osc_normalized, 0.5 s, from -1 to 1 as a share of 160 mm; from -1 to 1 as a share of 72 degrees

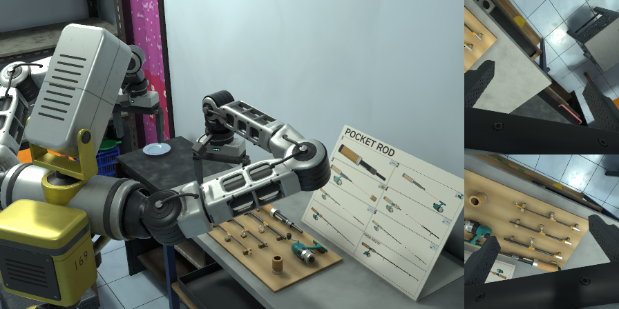R 335 -223 219, 0 0 -100, 0 100 0, 110. L 401 35 288, 0 0 -100, 0 100 0, 110. Base. Camera -837 -717 936, 83 33 -45, 35 -93 -3

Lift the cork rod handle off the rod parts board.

[-0.003, -0.005, 0.002, 0.000, 0.000, 0.000, -1.00, 0.002, -0.008, 0.000, 0.000, 0.000, 0.000, -1.00, 0.204, -0.023, -0.170]
